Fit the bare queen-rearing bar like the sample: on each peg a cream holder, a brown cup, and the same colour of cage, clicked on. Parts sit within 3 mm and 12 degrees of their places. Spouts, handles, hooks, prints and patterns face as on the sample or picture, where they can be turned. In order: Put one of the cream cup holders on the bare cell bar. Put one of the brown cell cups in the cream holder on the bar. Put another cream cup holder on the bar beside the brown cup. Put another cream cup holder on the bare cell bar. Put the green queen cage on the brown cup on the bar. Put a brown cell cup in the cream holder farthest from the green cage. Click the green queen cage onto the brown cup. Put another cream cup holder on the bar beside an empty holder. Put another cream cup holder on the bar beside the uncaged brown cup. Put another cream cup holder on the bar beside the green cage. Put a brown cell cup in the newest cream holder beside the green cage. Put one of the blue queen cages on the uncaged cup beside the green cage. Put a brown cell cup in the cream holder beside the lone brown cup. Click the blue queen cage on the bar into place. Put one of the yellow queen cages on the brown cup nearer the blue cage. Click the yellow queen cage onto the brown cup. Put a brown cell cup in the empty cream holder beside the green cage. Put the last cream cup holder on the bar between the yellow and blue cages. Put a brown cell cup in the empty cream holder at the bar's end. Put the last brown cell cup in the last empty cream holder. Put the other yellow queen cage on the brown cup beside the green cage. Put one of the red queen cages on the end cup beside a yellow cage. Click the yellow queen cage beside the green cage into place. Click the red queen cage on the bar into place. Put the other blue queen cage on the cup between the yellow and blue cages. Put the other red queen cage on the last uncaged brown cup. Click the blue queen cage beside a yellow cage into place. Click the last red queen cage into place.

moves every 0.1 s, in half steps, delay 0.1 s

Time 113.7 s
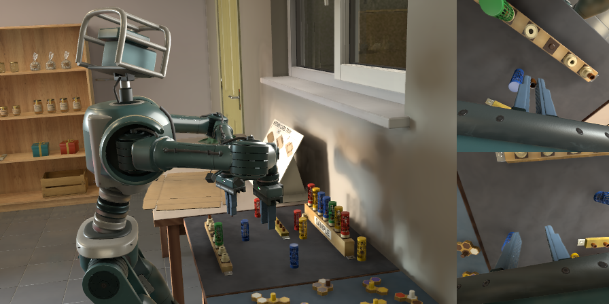C514 R527642602499600500468500595041e510573530 L496646643500600501445500583010e485587716

R566524453499518498500 L454524450501484502500
R545532466500512500500 L468536467500490500500
R524532482500506500500 L485536485
R509524495 L495526496
R502514499
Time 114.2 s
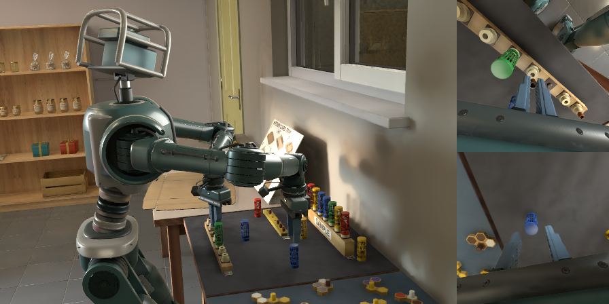C514 R542648591499600500481500598041e508576526 L485652631500600501435499576010e489593705

R500504500
hold
hold
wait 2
R500502500 L500502500
R498506501 L500504500
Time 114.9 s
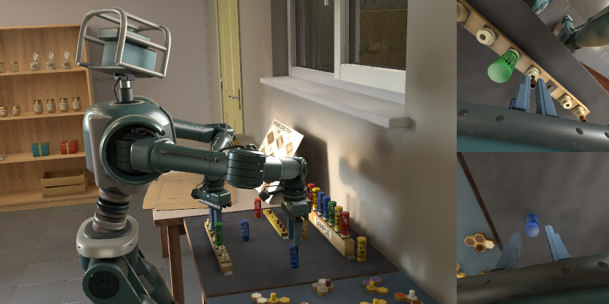C514 R543649591500600500481500598041e508577526 L485654631500600501435499576010e489594705

R497510499 L500506500
R497510499
R497510499 L500504500
R500510500 L502504499
R500510500 L500506500
